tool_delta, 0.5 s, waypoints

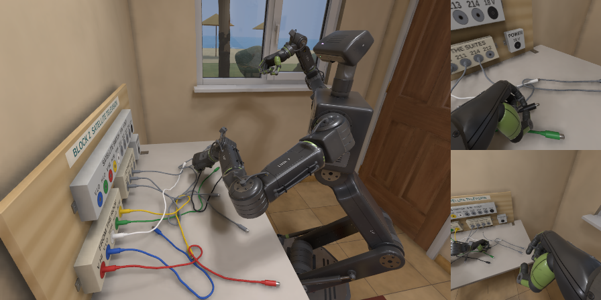R 209 168 1147, -23 82 -53, -91 1 41, 10, tips 17 29 107, 17 65 108, 7 44 74, -10 40 66, -21 40 59. L -83 537 885, 4 87 49, 100 0 -8, 0, tips 17 -35 106, 19 -57 107, 7 -43 64, -10 -41 57, -21 -41 51. Base. Camera 574, 1 45 89, 100 -3 0

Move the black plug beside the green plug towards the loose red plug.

R502499500500500500501t501500500i500500500m500500500l500500500 L417518408483500529500t501491495i501510495m500498498r499497499l500500500 B500500500
